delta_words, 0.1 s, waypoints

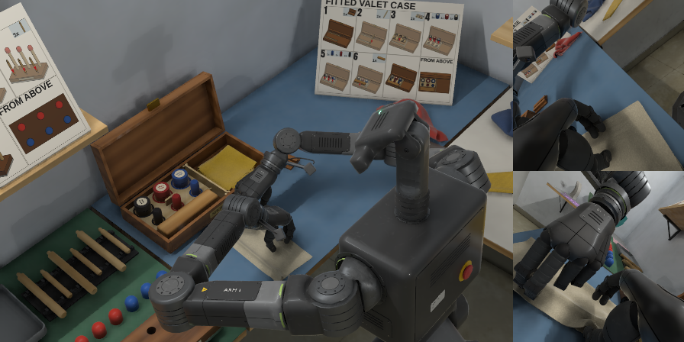R -84 1470 1356, -23 94 -26, -64 -34 -69, 40, tips 15 19 124, 24 74 125, 6 74 125, -10 40 66, -22 39 60. L -14 1480 1279, 0 100 0, -68 0 -73, 26, tips 15 -27 124, 24 -68 125, 6 -67 125, -10 -41 65, -21 -39 59. Base. Camera 1496, -3 69 72, 100 5 0

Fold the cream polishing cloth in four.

R right 10 near 10 tipright 1 close 1t500500500i500500500m500500500r500500499l500500500 L down 1 near 2 tipaway 0 close 1t500500500i500500500m500500500r500500499l500500500 B500500500
